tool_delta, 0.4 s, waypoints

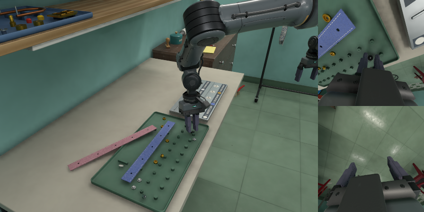R 841 581 1253, 0 100 0, 97 0 23, 94. L 134 597 801, 6 98 -16, 95 0 32, 22. Base. Camera 627, 0 52 85, 100 1 0

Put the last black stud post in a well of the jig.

R500500500 L502500508500500500500 B500500500
